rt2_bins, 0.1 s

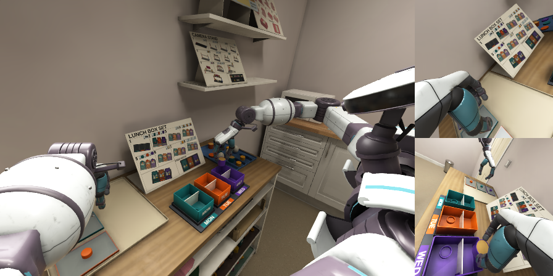R 670 -149 143, 0 -2 -100, 47 88 -2, 21, tips 21 30 153, 23 87 154, 9 56 79. L 755 410 159, 1 0 -100, -92 39 0, 44, tips 22 -26 153, 34 -90 155, 9 -90 154. Base. Camera 178 552 628, 60 -69 -41, -73 -68 7

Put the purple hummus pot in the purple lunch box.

0 128 128 120 128 128 128 242 128 128 128 128 128 128 128 128 128 128 128 128 128 128 128 160 128 128 128 128 128 128 128 128 128 128 128 128
